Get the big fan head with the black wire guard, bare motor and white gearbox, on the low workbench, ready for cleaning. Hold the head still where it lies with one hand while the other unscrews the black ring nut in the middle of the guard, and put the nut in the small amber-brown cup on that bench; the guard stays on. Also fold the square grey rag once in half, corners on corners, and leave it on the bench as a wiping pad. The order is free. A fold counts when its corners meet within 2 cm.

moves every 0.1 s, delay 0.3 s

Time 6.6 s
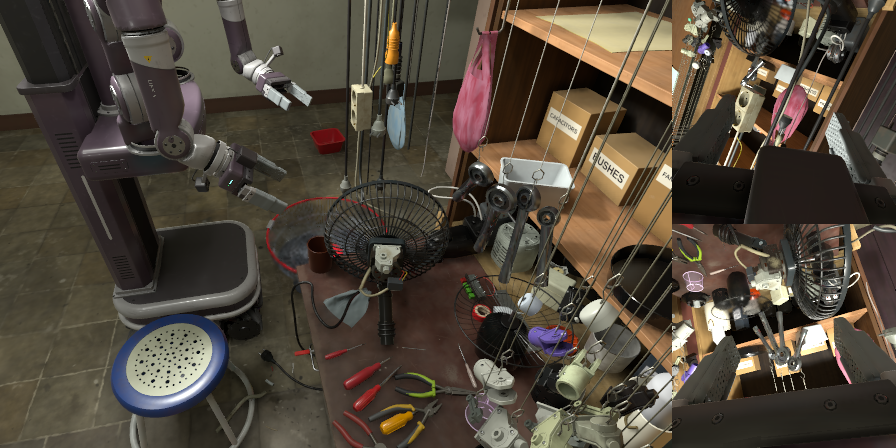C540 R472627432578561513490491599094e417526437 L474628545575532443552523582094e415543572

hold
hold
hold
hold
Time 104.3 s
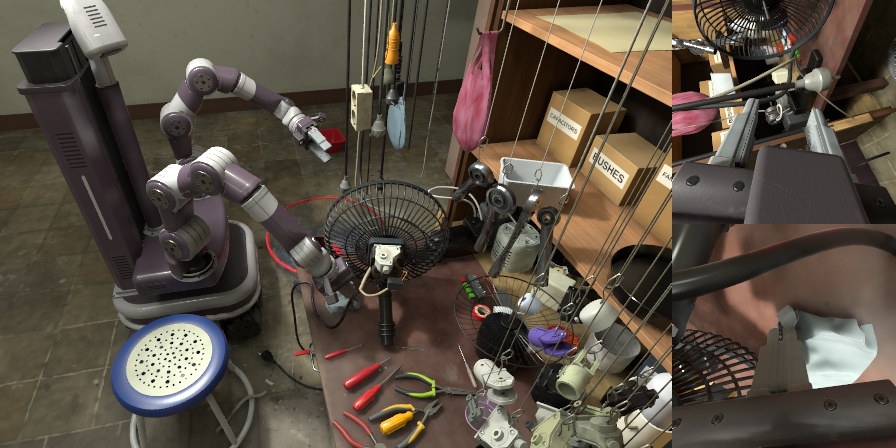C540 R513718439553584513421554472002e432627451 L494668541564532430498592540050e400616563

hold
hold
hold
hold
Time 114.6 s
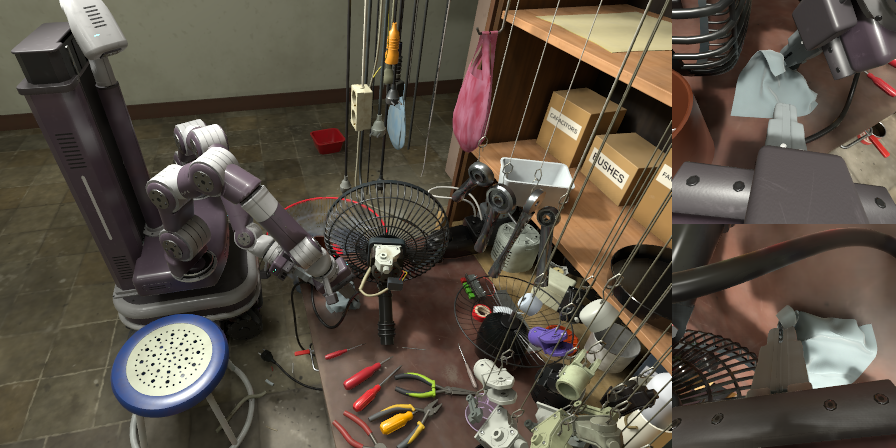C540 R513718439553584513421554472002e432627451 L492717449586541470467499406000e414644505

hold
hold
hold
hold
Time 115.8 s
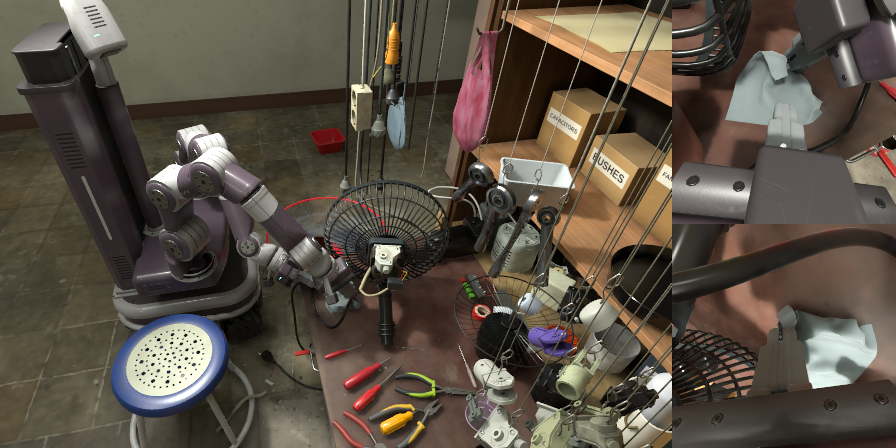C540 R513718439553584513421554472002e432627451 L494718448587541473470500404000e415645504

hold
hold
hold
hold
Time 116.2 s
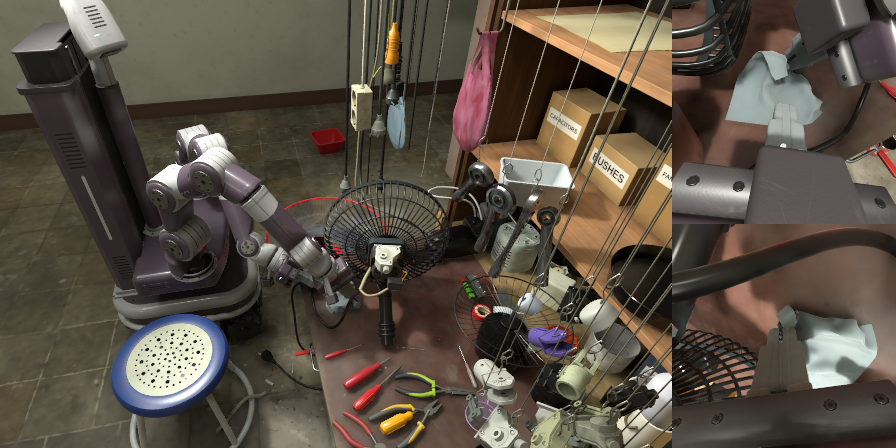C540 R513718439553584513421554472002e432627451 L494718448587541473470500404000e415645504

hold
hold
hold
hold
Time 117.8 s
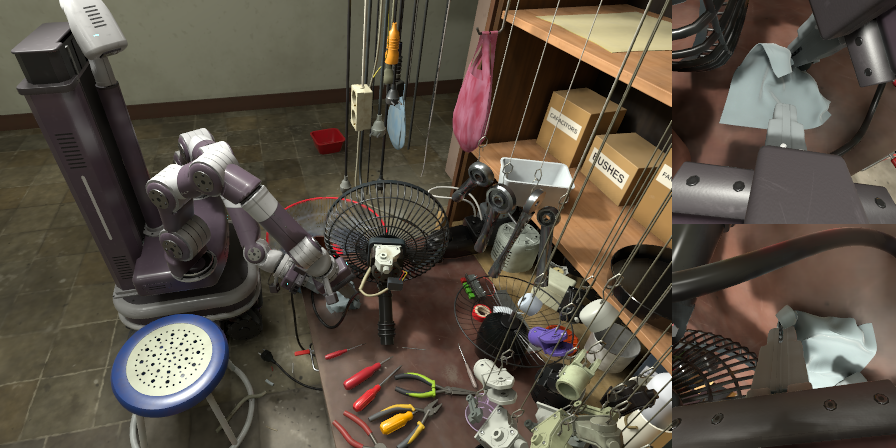C540 R513718439553584513421554472002e432627451 L498723448587541473470499404000e418651502

hold
hold
hold
hold
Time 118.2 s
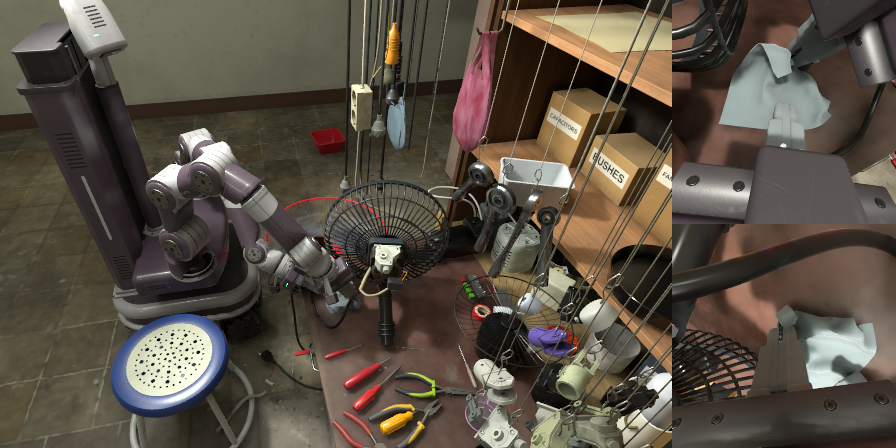C540 R513718439553584513421554472002e432627451 L498723448587540473471500404000e418651502

hold
hold
hold
hold
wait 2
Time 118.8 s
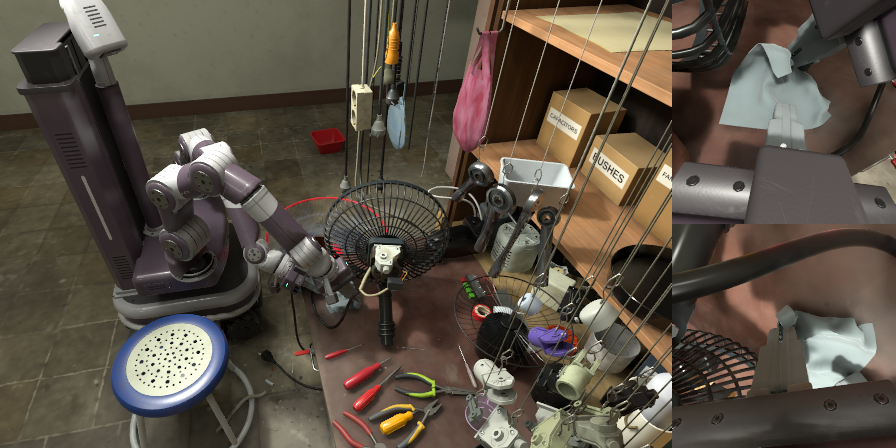C540 R513718439553584513421554472002e432627451 L498723448587540473471500404000e418651502

hold
hold
hold
hold
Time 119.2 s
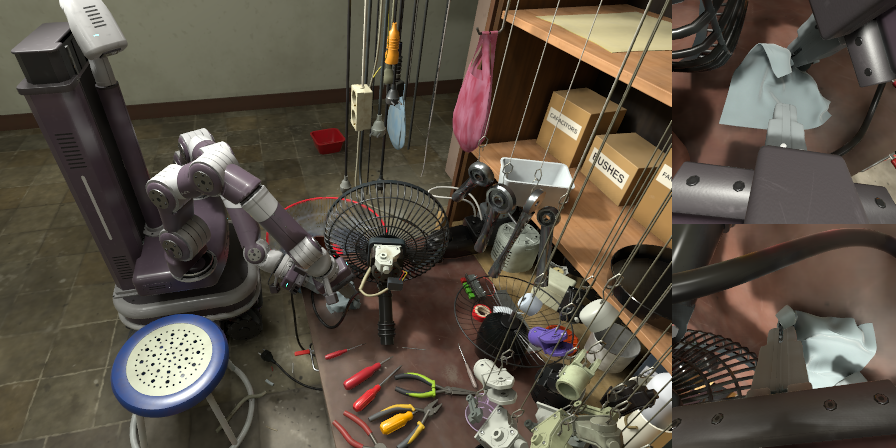C540 R513718439553584513421554472002e432627451 L498723448587540473471500404000e418651502

hold
hold
hold
hold
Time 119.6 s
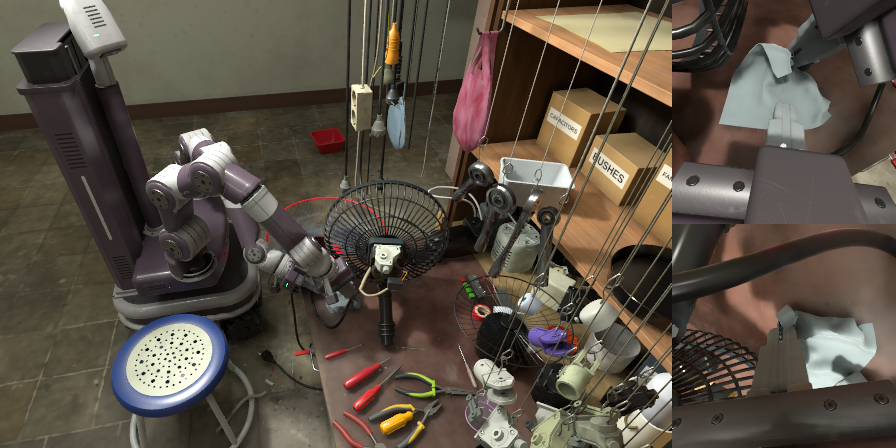C540 R513718439553584513421554472002e432627451 L498723448587540473471500404000e418651502

hold
hold
hold
hold
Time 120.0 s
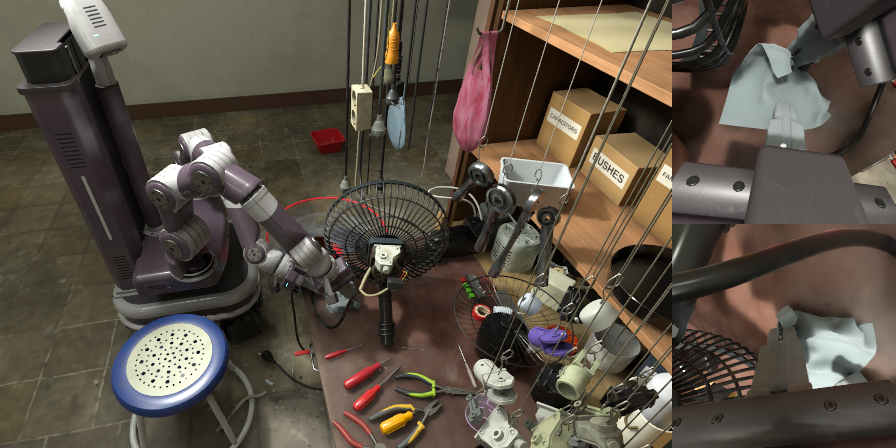C540 R513718439553584513421554472002e432627451 L498723448587540473471500404000e418651502

hold
hold
hold
hold
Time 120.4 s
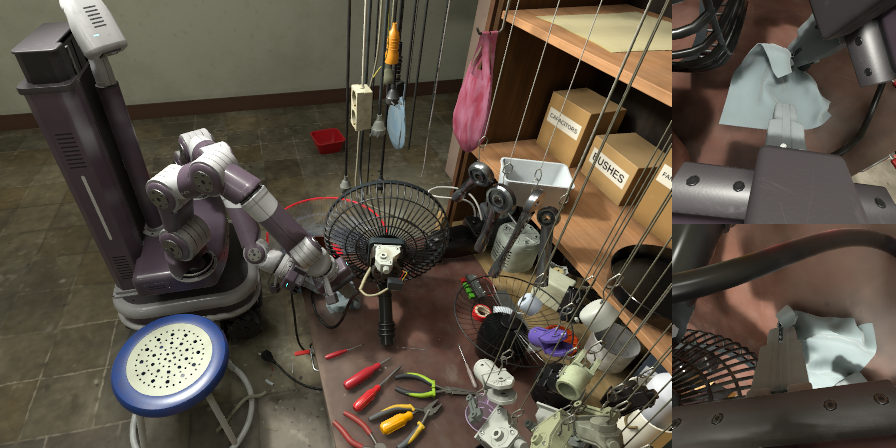C540 R513718439553584513421554472002e432627451 L498723448587540473471500404000e418651502

hold
hold
hold
hold
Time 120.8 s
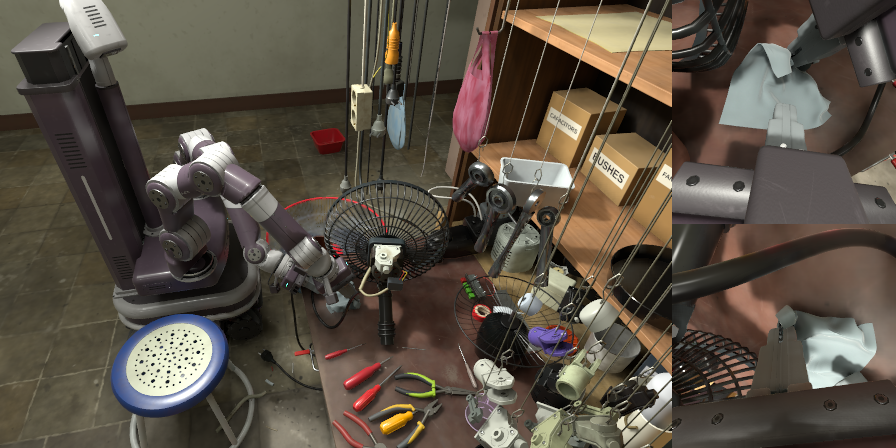C540 R513718439553584513421554472002e432627451 L498723448587540473471500404000e418651502

hold
hold
hold
hold
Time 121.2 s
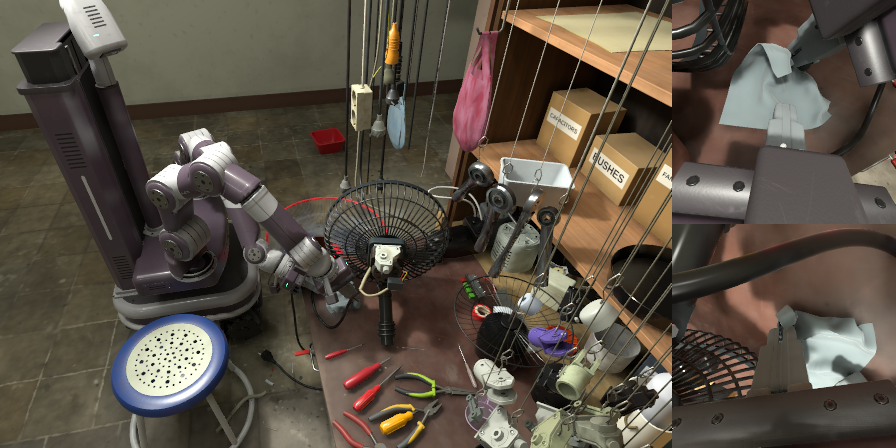C540 R513718439553584513421554472002e432627451 L498723448587540473471500404000e418651502

hold
hold
hold
hold
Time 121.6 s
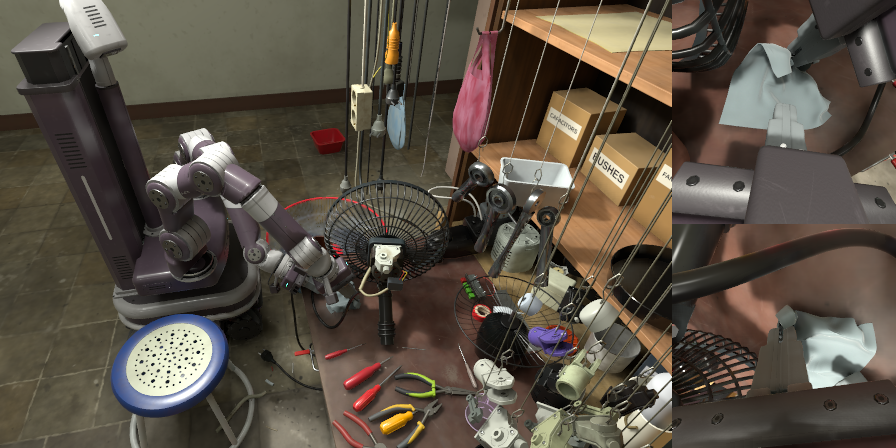C540 R513718439553584513421554472002e432627451 L498723448587540473471500404000e418651502

R493495501500502502500 L499502501
R487491502500505504500
R483491503500507506500
R482493504500507507500
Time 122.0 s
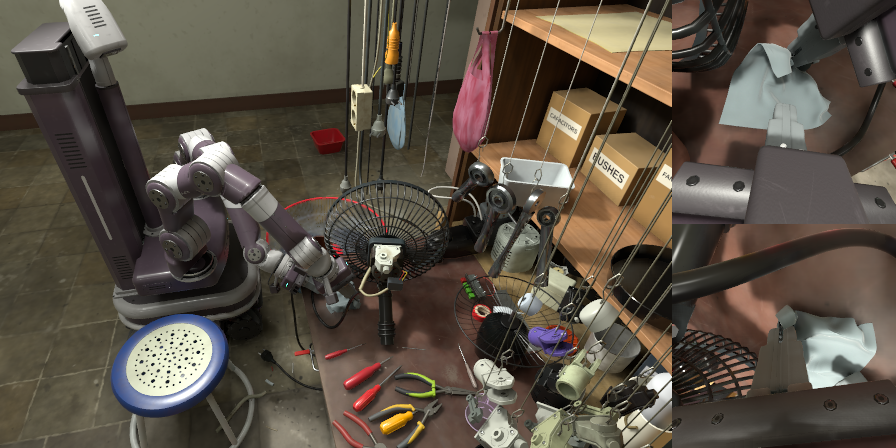C540 R512718439552584513420553473002e432626452 L498723448587540473470500404000e418651502

R481495504499508507500
R482497504499509507500
R489498502500506505500
R496499501
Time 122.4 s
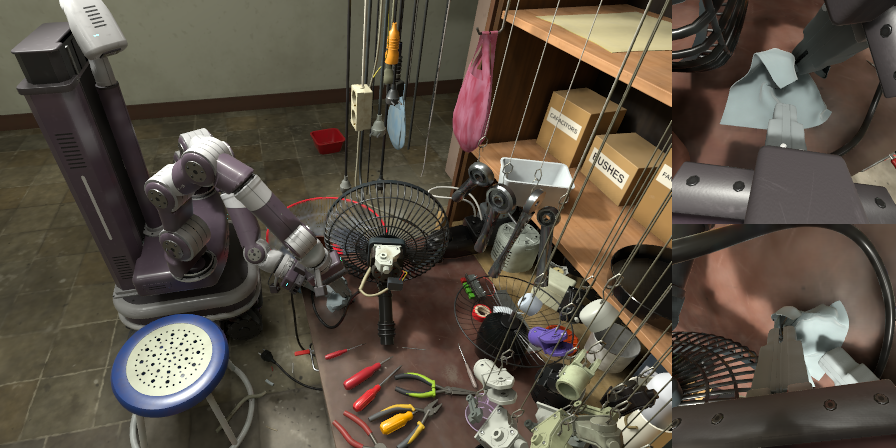C540 R504715440546589507413546481002e427621454 L498723448587540473470500404000e418651502

hold
hold
hold
hold
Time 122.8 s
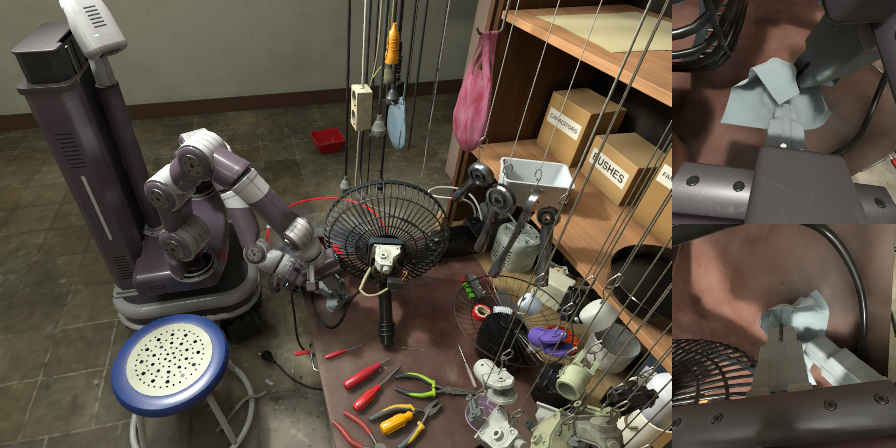C540 R502715441542591505410542486002e426619455 L498723448587540473470500404000e418651502

hold
hold
hold
hold
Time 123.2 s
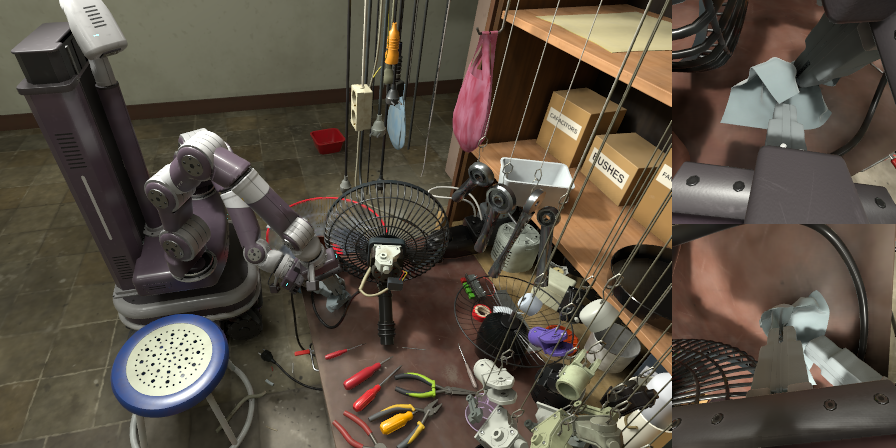C540 R502715441542591505410542486002e426619455 L498723448587540473470500404000e418651502

hold
hold
hold
hold
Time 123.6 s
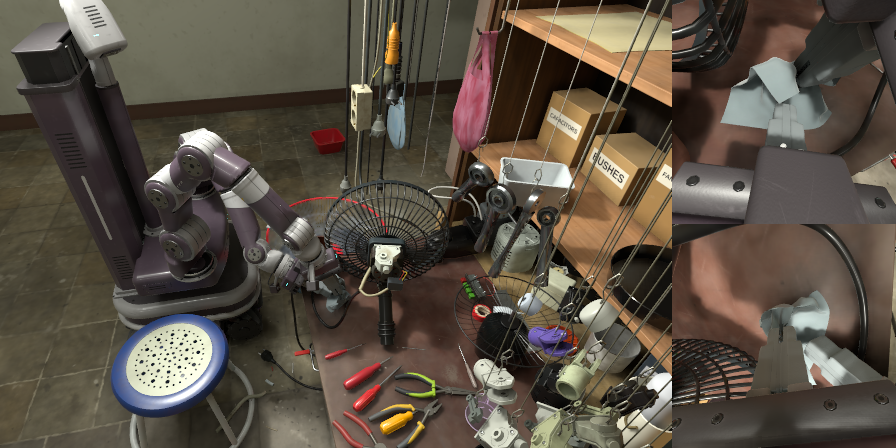C540 R502715441542591505410542486002e426619455 L498723448587540473470499404000e418651502

hold
hold
hold
hold
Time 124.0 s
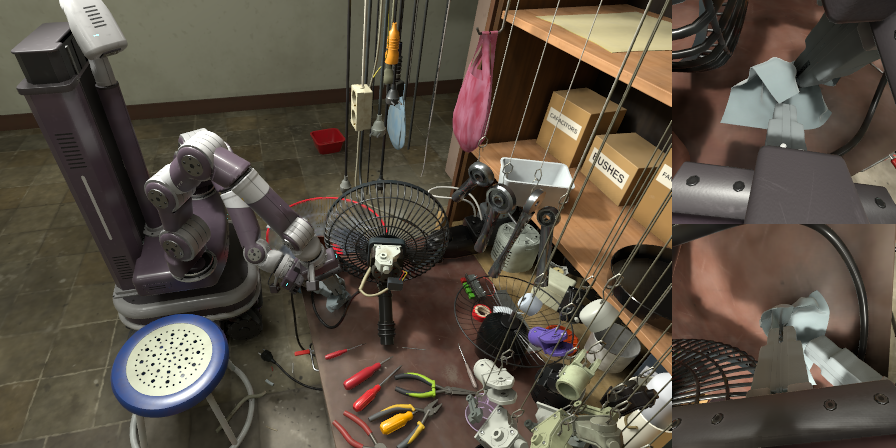C540 R502715441542591505410542486002e426619455 L498723448587540473470499404000e418651502

hold
hold
hold
hold
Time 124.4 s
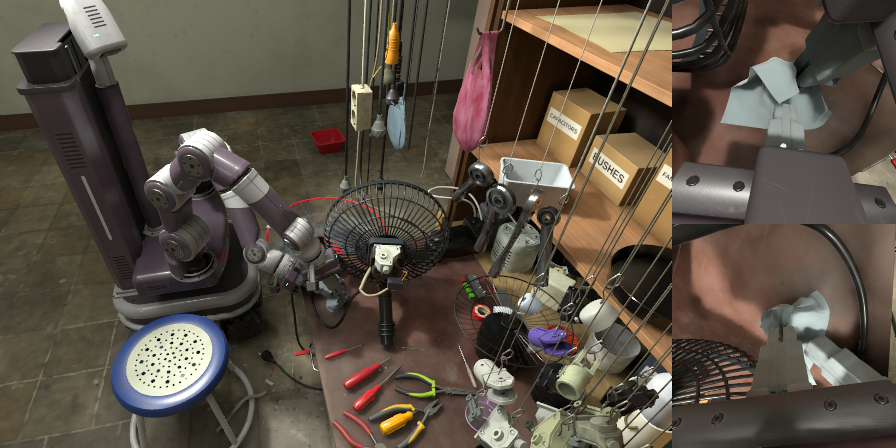C540 R502715441542591505410542486002e426619455 L498723448587540473470499404000e418651502

hold
hold
hold
hold
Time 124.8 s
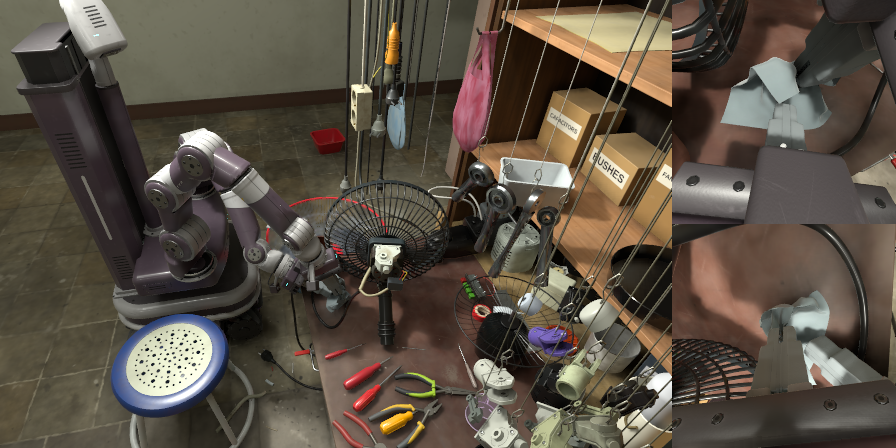C540 R502715441542591505410542486002e426619455 L498723448587540473470499404000e418651502

hold
hold
hold
hold
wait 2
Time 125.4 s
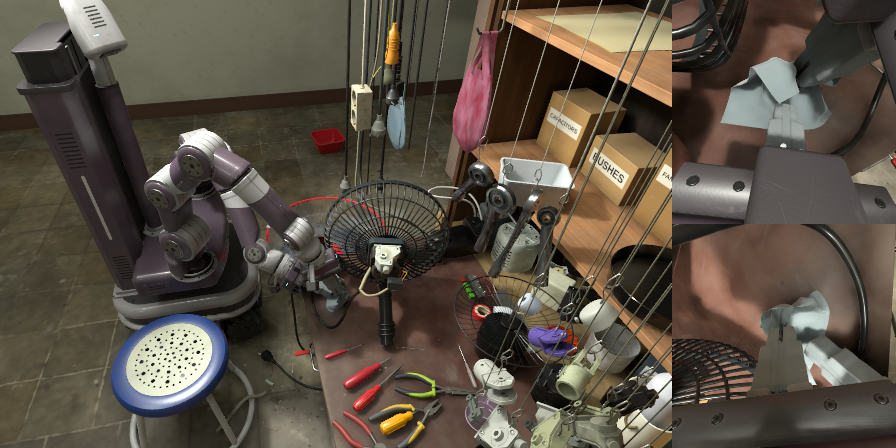C540 R502715441542591505410542486002e426619455 L498723448587540473470499404000e418651502

hold
hold
hold
hold
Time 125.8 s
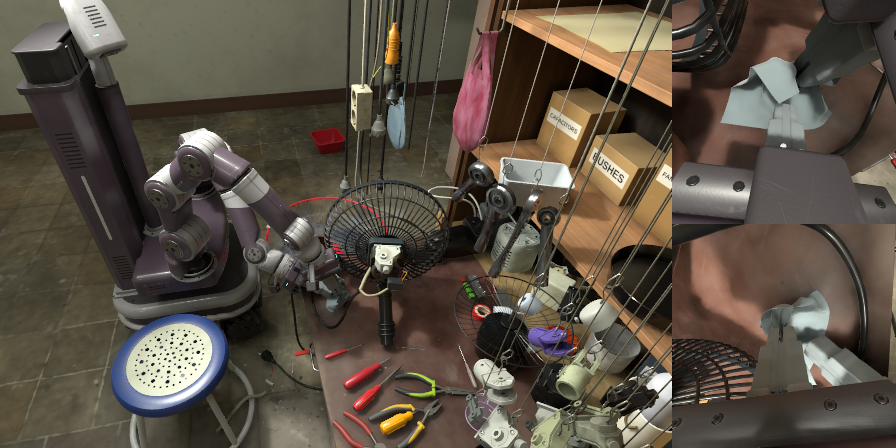C540 R502715441542591505410542486002e426619455 L498723448587540473470499404000e418651502

hold
hold
hold
hold
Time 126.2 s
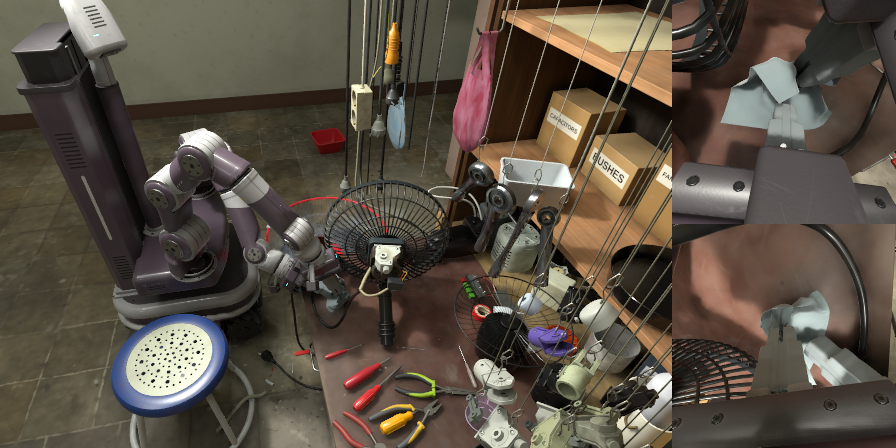C540 R502715441542591505410542486002e426619455 L498723448587540473470499404000e418651502

hold
hold
hold
hold
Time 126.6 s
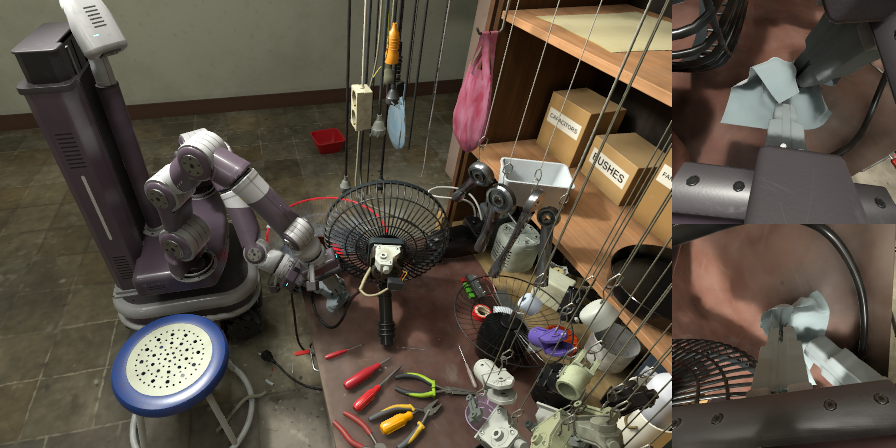C540 R502715441542591505410542486002e426619455 L498723448587540473470499404000e418651502

hold
hold
hold
hold
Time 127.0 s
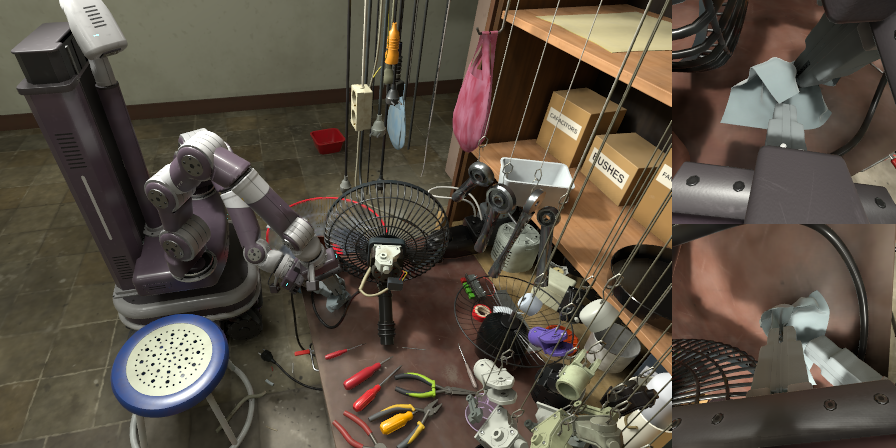C540 R502715441542591505410542486002e426619455 L498723448587540473470499404000e418651502

hold
hold
hold
hold
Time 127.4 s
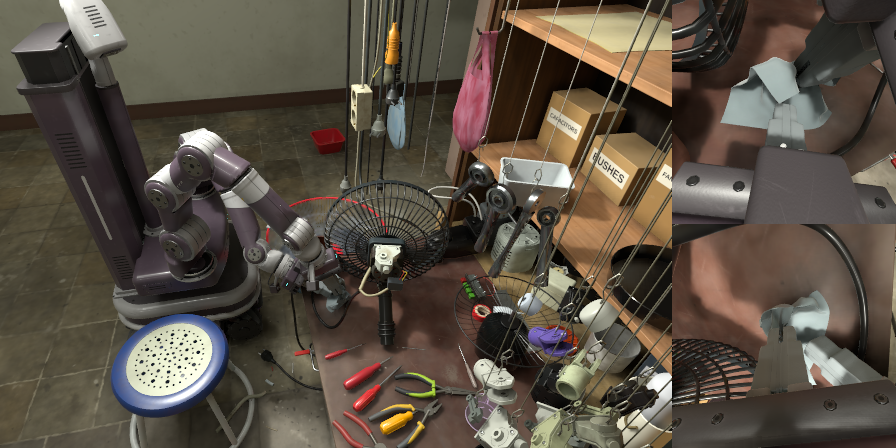C540 R502715441542591505410542486002e426619455 L498723448587540473470499404000e418651502

hold
hold
hold
hold
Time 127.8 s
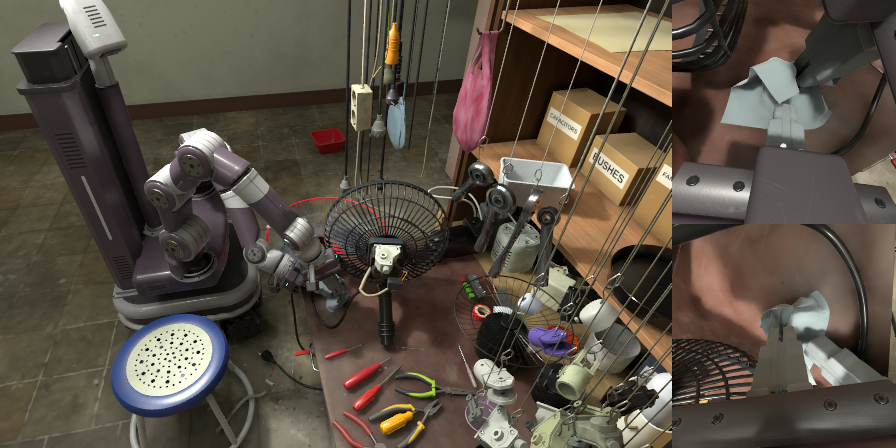C540 R502715441542591505410542486002e426619455 L498723448587540473470499404000e418651502

hold
hold
hold
hold
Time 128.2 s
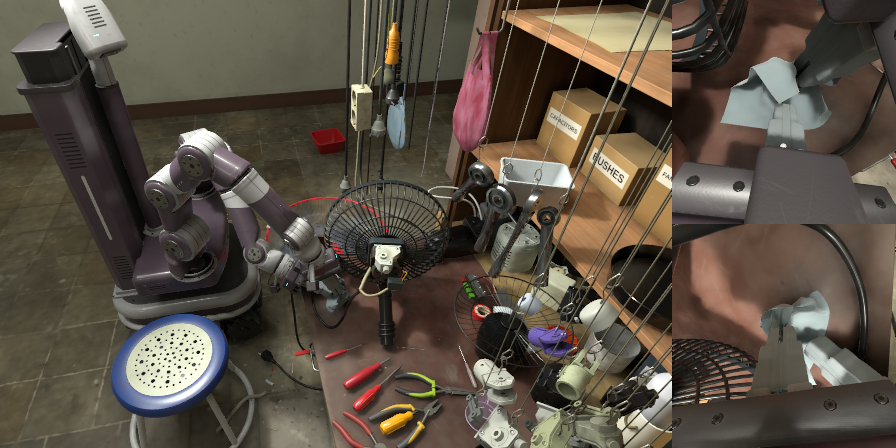C540 R502715441542591505410542486002e426619455 L498723448587540473470499404000e418651502

hold
hold
hold
hold
hold
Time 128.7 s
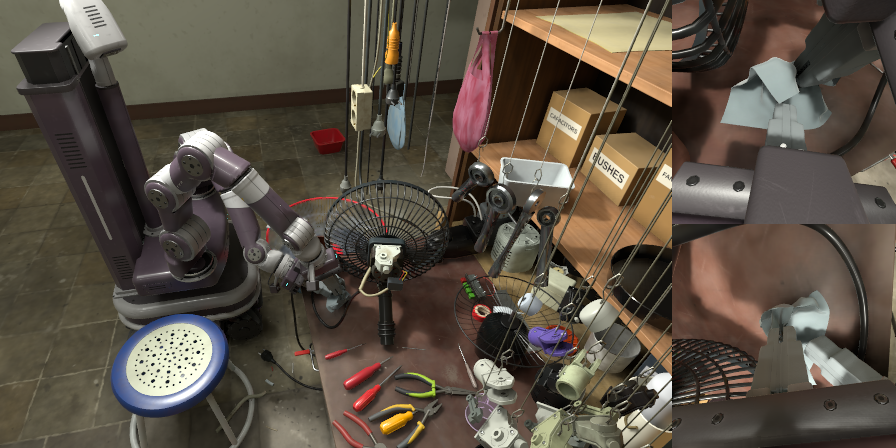C540 R502715441542591505410542486002e426619455 L498723448587540473470499404000e418651502

hold
hold
hold
hold
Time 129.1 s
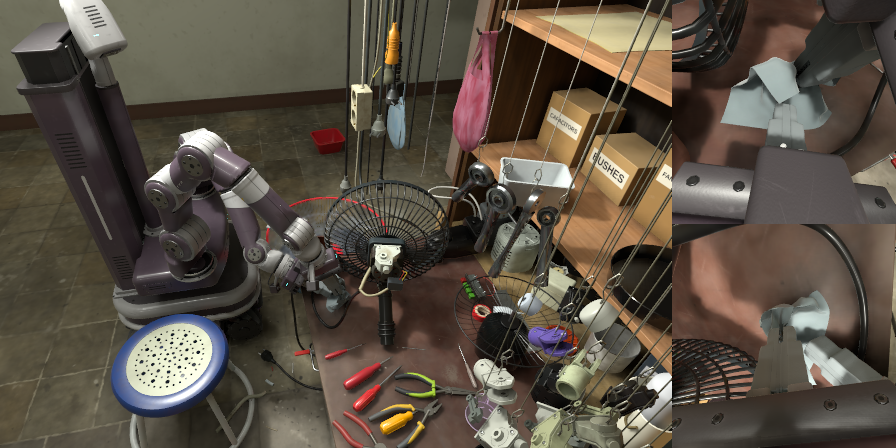C540 R502715441542591505410542486002e426619455 L498723448587540473470499404000e418651502

hold
hold
hold
hold
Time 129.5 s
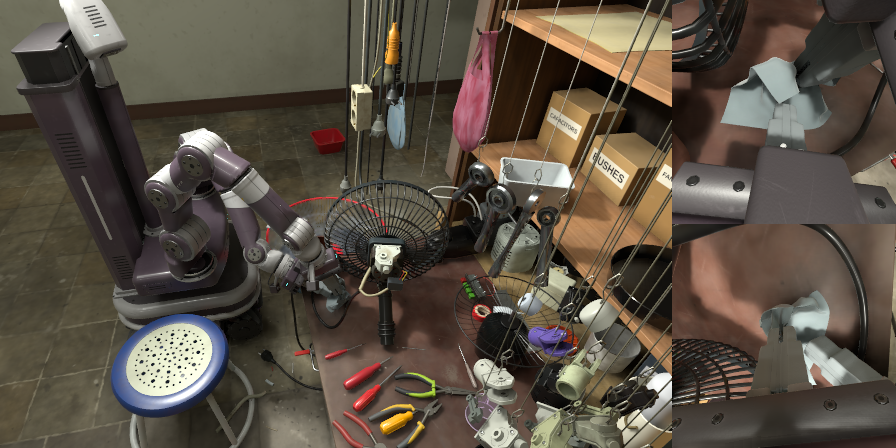C540 R502715441542591505410542486002e426619455 L498723448587540473470499404000e418651502

hold
hold
hold
hold
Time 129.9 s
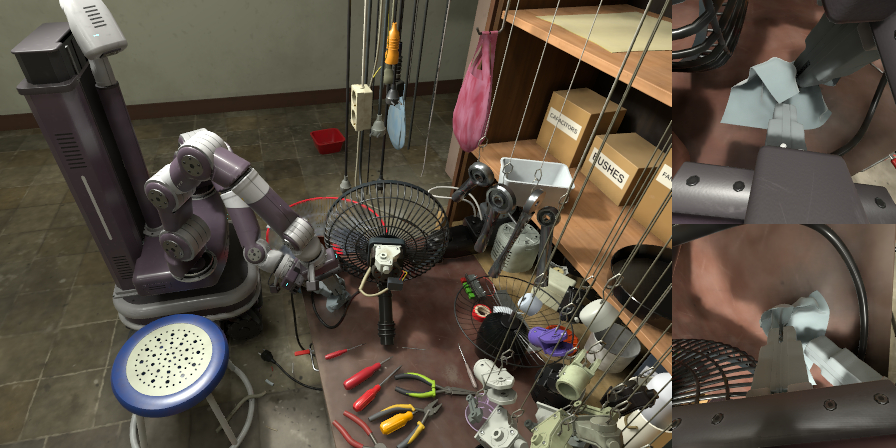C540 R502715441542591505410542486002e426619455 L498723448587540473470499404000e418651502

hold
hold
hold
hold
